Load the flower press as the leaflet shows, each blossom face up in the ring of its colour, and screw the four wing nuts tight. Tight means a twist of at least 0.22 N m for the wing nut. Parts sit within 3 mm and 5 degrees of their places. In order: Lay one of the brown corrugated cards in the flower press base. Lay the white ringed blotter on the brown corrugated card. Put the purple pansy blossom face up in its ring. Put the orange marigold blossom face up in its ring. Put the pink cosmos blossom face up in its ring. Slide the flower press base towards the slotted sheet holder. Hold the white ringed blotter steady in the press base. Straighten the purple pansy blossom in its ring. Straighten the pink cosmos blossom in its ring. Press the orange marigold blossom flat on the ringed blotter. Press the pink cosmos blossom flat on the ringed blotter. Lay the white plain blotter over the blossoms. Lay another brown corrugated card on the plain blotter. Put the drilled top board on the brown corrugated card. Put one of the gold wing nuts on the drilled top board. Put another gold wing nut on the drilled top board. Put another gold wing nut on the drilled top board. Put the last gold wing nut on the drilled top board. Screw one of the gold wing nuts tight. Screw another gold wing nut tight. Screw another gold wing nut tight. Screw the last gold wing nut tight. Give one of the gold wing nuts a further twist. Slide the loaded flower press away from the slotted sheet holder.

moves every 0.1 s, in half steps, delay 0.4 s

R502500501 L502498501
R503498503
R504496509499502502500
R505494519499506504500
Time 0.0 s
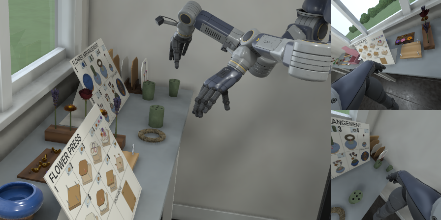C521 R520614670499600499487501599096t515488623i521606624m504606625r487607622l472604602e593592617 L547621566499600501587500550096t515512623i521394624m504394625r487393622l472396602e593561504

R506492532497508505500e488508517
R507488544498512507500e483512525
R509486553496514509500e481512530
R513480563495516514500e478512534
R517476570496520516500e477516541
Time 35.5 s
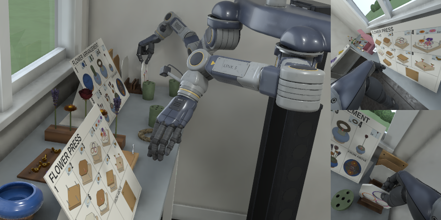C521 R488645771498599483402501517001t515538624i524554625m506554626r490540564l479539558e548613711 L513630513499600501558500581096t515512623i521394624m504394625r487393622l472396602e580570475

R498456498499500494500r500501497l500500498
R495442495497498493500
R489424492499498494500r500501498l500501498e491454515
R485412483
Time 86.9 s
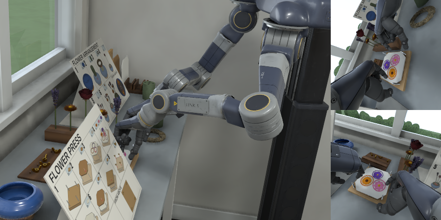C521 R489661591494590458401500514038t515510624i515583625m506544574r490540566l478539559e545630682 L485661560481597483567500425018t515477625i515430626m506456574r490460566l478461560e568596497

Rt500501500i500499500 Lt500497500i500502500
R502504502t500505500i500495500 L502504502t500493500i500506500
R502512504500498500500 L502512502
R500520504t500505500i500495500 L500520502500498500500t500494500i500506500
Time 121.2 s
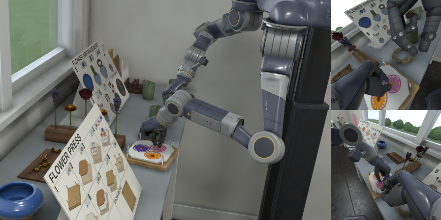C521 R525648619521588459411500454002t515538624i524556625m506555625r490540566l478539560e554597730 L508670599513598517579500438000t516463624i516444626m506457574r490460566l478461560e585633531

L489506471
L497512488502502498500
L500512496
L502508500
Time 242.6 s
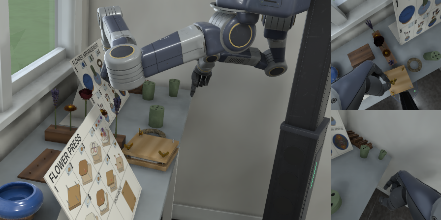C521 R542648682485599502510500600012t515528625i515566625m506544574r490540566l479539560e620609680 L480617596570572507572432485000t516460624i517447626m506455562r490457556l478458551e484578513

L504500502516534497500
L504500502517534498500e500506506
L504498502518534500500
L505498503518534500500
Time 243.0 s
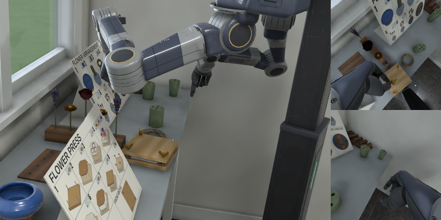C521 R542648682485599502510500600012t515528625i515566625m506544574r490540566l479539560e620609680 L482617597572569496562433459000t516460624i517447626m506455562r490457556l478458551e484580514

L508498503520534498500
L510500502520534498500
L511500503520532498500
L515500505520532498500
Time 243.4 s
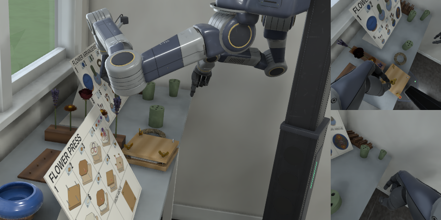C521 R542648682485599502510500600012t515528625i515566625m506544574r490540566l479539560e620610680 L482617597570570486548439436000t516460624i517447626m506455562r490457556l478458551e485582515

L517502507520532501500e501508510
L521504508520532501500e501508510
L525506510520532501500
L531510510521532503500
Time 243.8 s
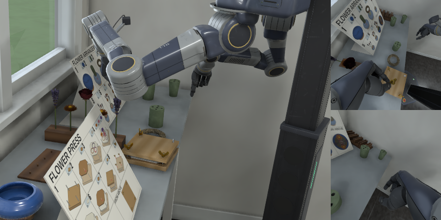C521 R542648682485599502510500600012t515528625i515566625m506544574r490540566l479539560e620610680 L484617598567571479528450418000t516460624i517447626m506455562r490457556l478458551e485585516

L538516512521532503500
L544524517520534504500
L550530520518534503500
L557540522517534504500
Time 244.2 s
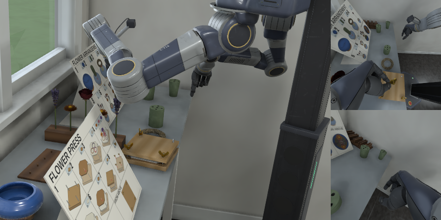C521 R542648682485599502510500600012t515528625i515566625m506544574r490540566l479539560e620610680 L488619600560576475507463407000t516460624i517447626m506455562r490457556l478458551e486588518

L561552523518532505500e513528518
L564564524518532508500
L565574525516534509500
L562582525516532509500
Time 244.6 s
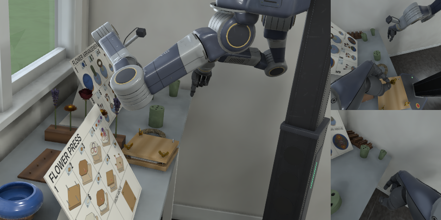C521 R542648682485599502510500600012t515528625i515566625m506544574r490540566l479539560e620610680 L497625604552581472483477404000t516460624i517447626m506455562r490457556l478458551e488594522

L555584523518530511500
L547580520518530511500e519524521
L537572515514526509500
L522550507509518508500
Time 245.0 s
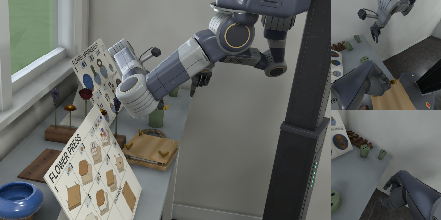C521 R542648682485599502510500600012t515528625i515566625m506544574r490540566l479539560e620610680 L510640610539587470460487409000t516460624i517447626m506455562r490457556l478458551e492601526

L511528503507510505500
hold
L503502497
hold
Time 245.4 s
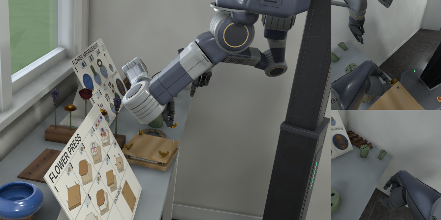C521 R542648682485599502510500600012t515528625i515566625m506544574r490540566l479539560e620609680 L519657614527592473443493418000t516460624i517447626m506455562r490457556l478458551e496607531

hold
hold
L493506477503500497500
L488514460507498493500
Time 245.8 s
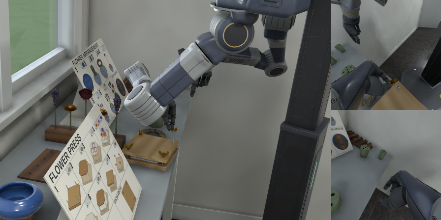C521 R542648682485599502510500600012t515528625i515566625m506544574r490540566l479539560e620609680 L520659614525593475441494420000t516460624i517447626m506455562r490457556l478458551e498608532

L495516473
L503514497
L507512507
L505512506
L504508502
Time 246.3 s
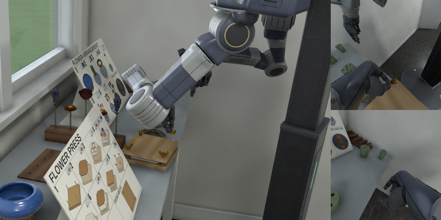C521 R542648682485599502510500600012t515528625i515566625m506544574r490540566l479539560e620609680 L518661610527593477441497419000t516460624i517447626m506455562r490457556l478458551e500610527

L504506496
L506502492503500503500
L509500492508500509500
L507498493515500516500e512504471
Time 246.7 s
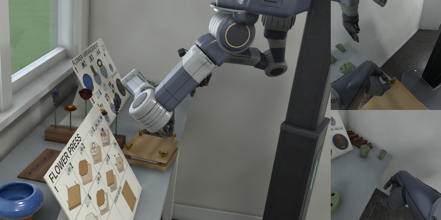C521 R542648682485599502510500600012t515528625i515566625m506544574r490540566l479539560e620609680 L519664611528593478441498419000t516460624i517447626m506455562r490457556l478458551e502611528

L507496493518500524500
L506496492520500525500
L507498493520500522500
L504500496513500515500
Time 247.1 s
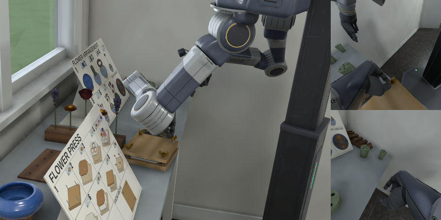C521 R542648682485599502510500600012t515528625i515566625m506544574r490540566l479539560e620609680 L520665610525595480441499419000t516460624i517447626m506455562r490457556l478458551e503612526

hold
hold
hold
L501494499
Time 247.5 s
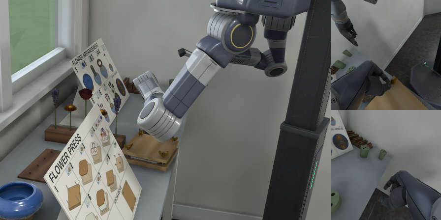C521 R542648682485599502510500600012t515528625i515566625m506544574r490540566l479539560e620610680 L520665609508599494441500419000t516460624i517447626m506455562r490457556l478458551e509614517

L501488499
L501480499
L501474499
L500474500497500497500
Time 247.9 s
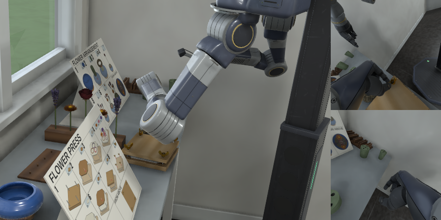C521 R542648682485599502510500600012t515528625i515566625m506544574r490540566l479539560e620610680 L520665610506600496441500419000t516461624i517447626m506455562r490457556l478458551e510614516

L499480501495500494500
L496492504489500488500
L492500509484500482500
L491504514480500478500
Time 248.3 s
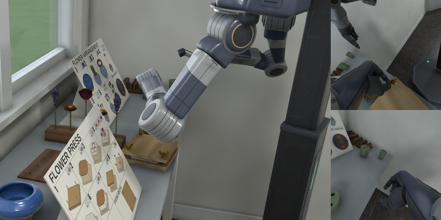C521 R542648682485599502510500600012t515528625i515566625m506544574r490540566l479539560e620610680 L521661610506600496441500419000t516460624i517447626m506455562r490457556l478458551e509613516

L491504514482500476500
L495502510487500482500
L497500505492500491500
L500500500496500496500
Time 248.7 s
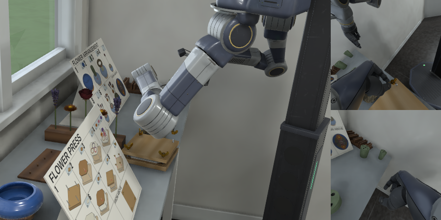C521 R542648682485599502510500600012t515528625i515566625m506544574r490540566l479539560e620610680 L520659610514598488441499419000t516460624i517447626m506455562r490457556l478458551e504612521

hold
hold
hold
hold
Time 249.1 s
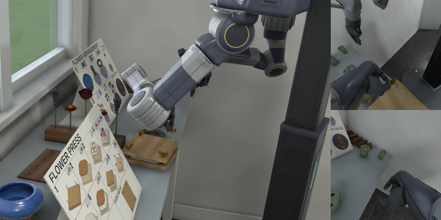C521 R542648682485599502510500600012t515528625i515566625m506544574r490540566l479539560e620610680 L518659613527594478441498419000t516460624i517447626m506455562r490457556l478458551e500610529

hold
L500500497
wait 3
L499508487
L499514477499502501500
L502516485
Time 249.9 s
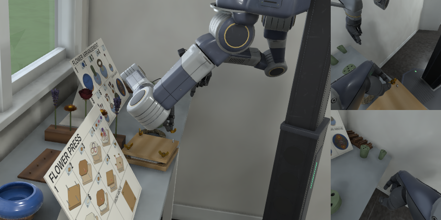C521 R542648682485599502510500600012t515528625i515566625m506544574r490540566l479539560e620610680 L518659612528593478441498419000t516460624i517447626m506455562r490457556l478458551e500610529

L504514499
L504514504
L504510504t501490497i502511496
L504508499
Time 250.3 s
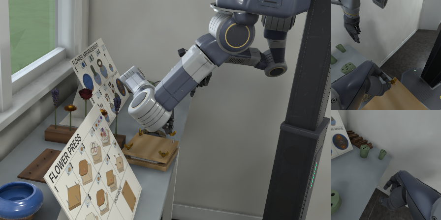C521 R542648682485599502510500600012t515528625i515566625m506544574r490540566l479539560e620610680 L518662610527593477440498420000t516460624i517447626m506455562r490457556l478458551e501611528

L504506496501500501500
L506502495504500504500e502498490
L509500492508500509500
L508498491513500515500
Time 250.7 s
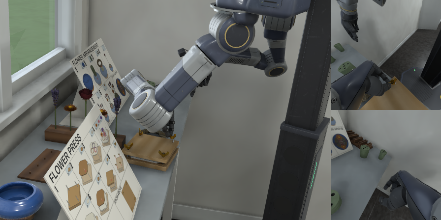C521 R542648682485599502510500600012t515528625i515566625m506544574r490540566l479539560e620610680 L519664611527593476440497420000t516461624i517447626m506455562r490457556l478458551e502612529

L506498492519500521500
L506498492523500525500
L506500492521500524500
L504500496513500515500
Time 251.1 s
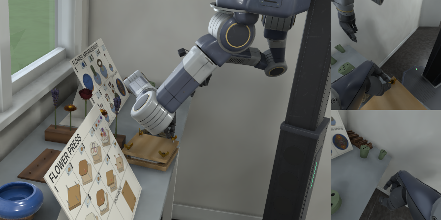C521 R542648682485599502510500600012t515528625i515566625m506544574r490540566l479539560e620609680 L520665610523595481440498420000t516460624i517447626m506455562r490457556l478458551e503612526

hold
hold
hold
hold
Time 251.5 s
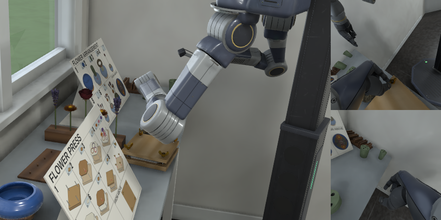C521 R542648682485599502510500600012t515528625i515566625m506544574r490540566l479539560e620610680 L520665609506600495441500419000t516460624i517447626m506455562r490457556l478458551e510614517

Lt501495499i501506498
Lt499500500i500501500
Lt500501500i500498500
Lt500503500i500497500
Lt500504500i500496500
L501498499t500508500i499492500m500500502r500501502l500501501
Lt499508500i498491500m500503504r500504504l501502505
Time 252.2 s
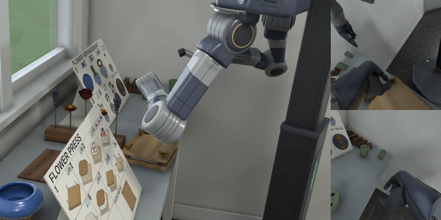C521 R542648682485599502510500600012t515528625i515566625m506544574r490540566l479539560e620610680 L520665609506600496441500419000t516461625i518447626m506455562r490457556l478458551e511614516

Lm500501505r500501505l500501503
Lm500501508r500501503l501502505
Lr500499504l501501504
Lm500500505
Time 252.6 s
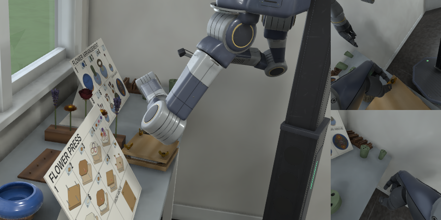C521 R542648682485599502510500600012t515528625i515566625m506544574r490540566l479539560e620610680 L520665609506600496441500419003t516466625i517442626m506455563r490457556l478458551e510614516

Lr500499503
Lm500500502r500500502l500500502
hold
Lr500501501
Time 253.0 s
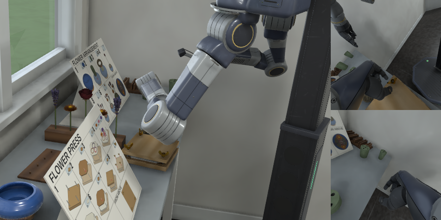C521 R542648682485599502510500600012t515528625i515566625m506544574r490540566l479539560e620610680 L520665609506600496441500419011t515472625i516435626m506457571r490459561l478461557e510614516

Lr500501501
L501494499
L501486499
L500472497
L500456497
L501442499
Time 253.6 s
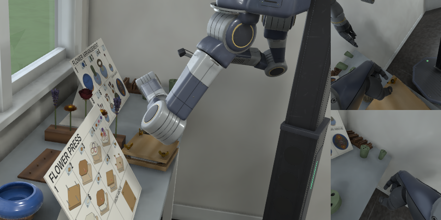C521 R542648682485599502510500600012t515528625i515566625m506544574r490540566l479539560e620610680 L520665609506600496441500419011t515472625i516435626m506457574r490459565l478461560e510614516

L501432499e471482504
L503438497e473480505
L503456497
L501476499
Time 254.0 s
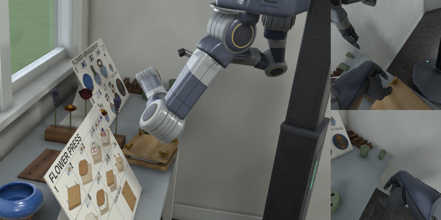C521 R542648682485599502510500600012t515528625i515566625m506544574r490540566l479539560e620610680 L520659609505600496441500419011t515472625i516435626m506457574r490460566l478461560e509613516

L501490499
hold
L501500499
hold
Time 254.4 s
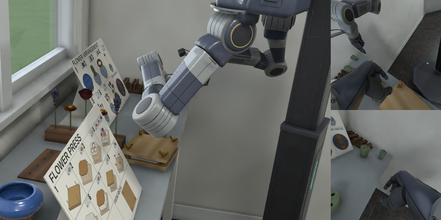C521 R542648682485599502510500600012t515528625i515566625m506544574r490540566l479539560e620609680 L520647609505600496441500419011t515472625i516435626m506457574r490460566l478461560e504610517

B497498505
B490493518
B480486536
B472480551
B468477558
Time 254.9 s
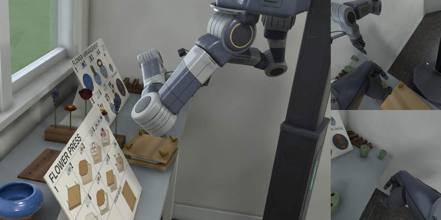C521 R542648682485599502510500600012t515528625i515566625m506544574r490540566l479539560e620610680 L520646609506600496441500419011t515472625i516435626m506457574r490460566l478461560e504610517

B469477557
B473480548
B482487533
B493495515
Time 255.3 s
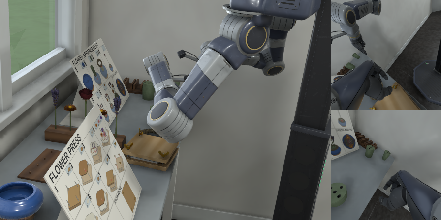C521 R540648677485599500500500600012t515528625i515566625m506544574r490540566l479539560e619609683 L526646603506600496449500414011t515472625i516435626m506457574r490460566l478461560e519610509

hold
hold
hold
hold
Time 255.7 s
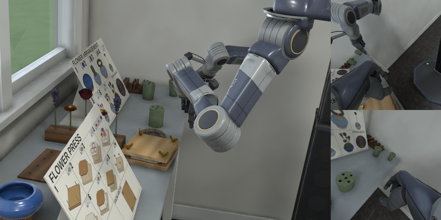C521 R542647670484599498486500599012t515528625i515566625m506544574r490540566l479539560e617610687 L539645595506600497462500408011t515472625i516435626m506457574r490460566l478461560e543610501

hold
hold
hold
hold
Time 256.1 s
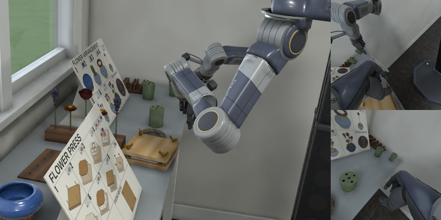C521 R540648670485599498485500599012t515528625i515566625m506544574r490540566l479539560e616610687 L536646594507600497462500407011t515472625i516435626m506457574r490460566l478461560e544610501

hold
hold
R504508498e500510500 L504510498e500510500
R502526499e500526500 L504526498e500526500
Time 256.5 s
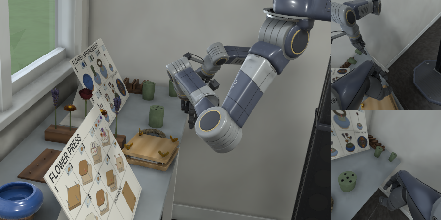C521 R541648670485599498485500599012t515528625i515566625m506544574r490540566l479539560e617609687 L538646594506600497462500407011t515472625i516435626m506457574r490460566l478461560e544610501

R502538499e500538500 L502536499e498538501
R502536499e498540501 L500536500e496538502
R502524499e498530501 L500526500e498528501
hold
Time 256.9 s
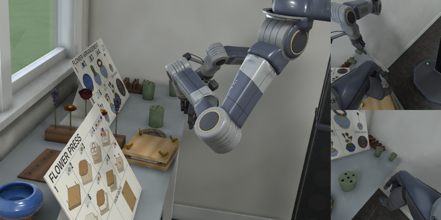C521 R541648670485599498485500599012t515528625i515566625m506544574r490540566l479539560e617610687 L537647594506600497462500407011t515472625i516435626m506457574r490460566l478461560e544610501

R502500499
hold
hold
hold
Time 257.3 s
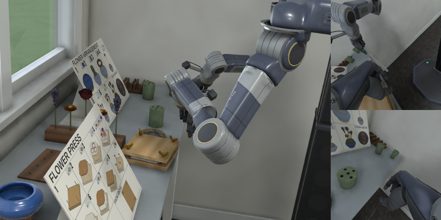C521 R541656670485599498485500599012t515528625i515566625m506544574r490540566l479539560e617618687 L537654594506600497462500407011t515472625i516435626m506457574r490460566l478461560e544618501

R499492494498496501500t500495500i500505500 L491498487t500504499i499496499
R495484487494490501500t500493500i500508500 L478494471t500508499i499492499
R490472476490480503500 L460496449501500502500t500507500
R483464468488474502500 L446502431502500504500
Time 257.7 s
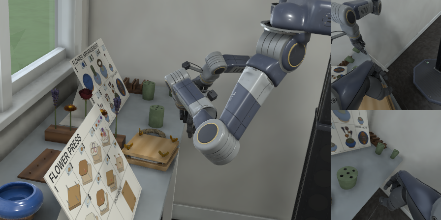C521 R541656670485599498485500599012t515528625i515566625m506544574r490540566l479539560e617618687 L537654594506600497462500407011t515472625i516435626m506457574r490460566l478461560e544618501

R479464459486470503500 L439510421503500505500
R473466453485468506500 L437518422503500505500
R471470449483468507500e482492509 L443522430501500506500
R470474446483468507500 L454524443501500506500
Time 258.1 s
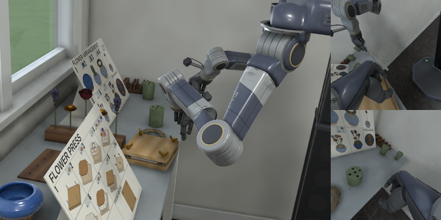C521 R539652666484598491475505597022t515521625i516573625m506544575r490540566l479539560e617617688 L531654586505600498462500407022t515479624i515428625m506457574r490460566l478461560e546617497

R469480444486466507500 L471520461e507492487
R467484441487466509500 L485512481
R466490439485468510500 L496506493
R467496436486468512500
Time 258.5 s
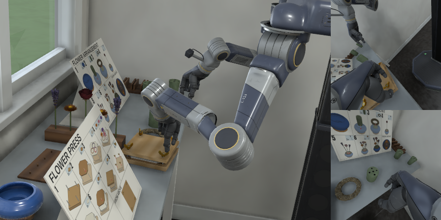C521 R533645655485596476453515587023t515521625i516573625m506544575r490540566l479539560e614616690 L518658571501600500462500407023t515480625i515427625m506457574r490460566l478461560e552615490

R466502434487468514500e479504495 L502498499
R465508433489468513500e478502496
R464516431489468513500e477504491
R464522431490468514500e480508488
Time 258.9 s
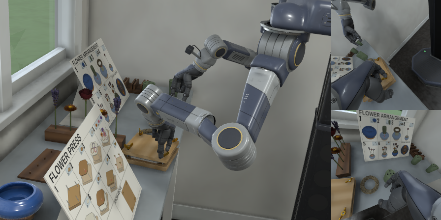C521 R525642642487592462432519570023t515521625i516573625m506544575r490540566l479539560e609616689 L514660567501600500462500407023t515480625i515427625m506457574r490460566l478461560e553614488

R467530432492468515500e482510487
R469540433493468517500e481510485
R473550435495468516500e484510486
R478556441497470515500e484508486
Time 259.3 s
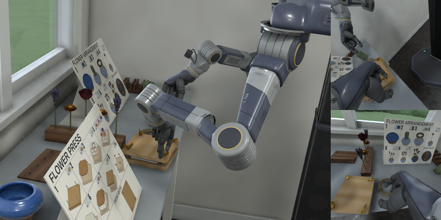C521 R517644626490587452415517550023t515521625i516573625m506544575r490540566l479539560e604617688 L514660567500600500462500407023t515480625i515427625m506457574r490460566l478461560e553614488

R484556452498474517500e486506490
R490552463498478514500e486504491
R496538475500484509500
R500522487500492504500
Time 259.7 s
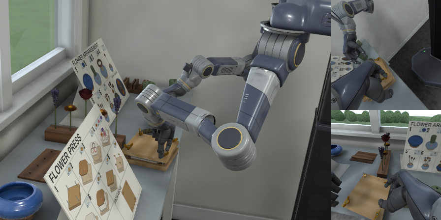C521 R510653612493584446404509527023t515521625i516573625m506544575r490540566l479539560e599618685 L514660567500600500462500407023t515480625i515427625m506457574r490460566l478461560e553614488

L503500501
R502502499501500502500
R503500501
hold
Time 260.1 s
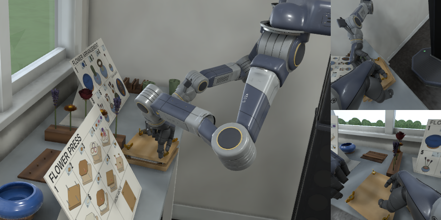C521 R508663604494583445401501512023t515521625i516573625m506544575r490540566l479539560e596619683 L514660566500600500462500407023t515480625i515427625m506457574r490460566l478461560e553614488

hold
hold
hold
L501498502
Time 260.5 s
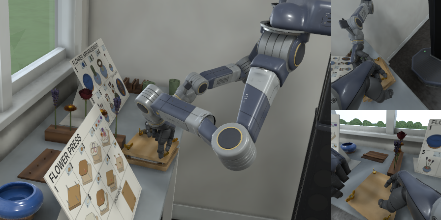C521 R508664604493583445401500512023t515521625i516573625m506544575r490540566l479539560e596620683 L514660567500600500462500407023t515480625i515427625m506457574r490460566l478461560e553614488

hold
L503498501
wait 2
R501506502 L501502502
R499514503 L498504501501500502500
R499520503 L498506501
R499520503498498501500 L496510502
